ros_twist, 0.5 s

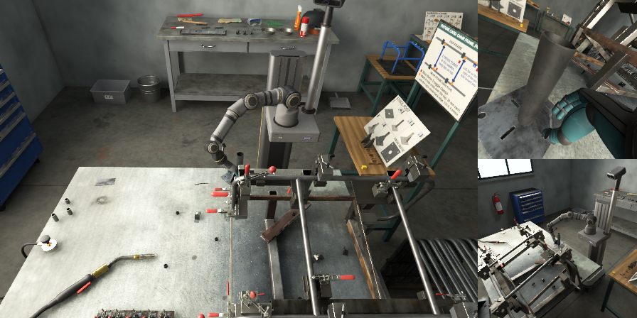R 373 -310 66, -26 12 -96, 60 80 -6, 28, tips 13 18 105, 18 60 105, 4 59 105. Base. Camera 1550 -329 1198, -76 3 -66, 1 100 3

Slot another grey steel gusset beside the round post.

twist: {linear: {x: 0.121, y: 0.212, z: 0.071}, angular: {x: 0.00, y: -0.01, z: -0.15}}
gripper: {position: 0.028}
thumb: {thumb_x: 0.000, thumb_y: 0.000, thumb_z: 0.000}
index: {index_x: 0.000, index_y: 0.000, index_z: 0.000}
middle: {middle_x: 0.000, middle_y: 0.000, middle_z: 0.000}
cmd_vel: {linear: {x: 0.000, y: 0.000}, angular: {z: 0.000}}
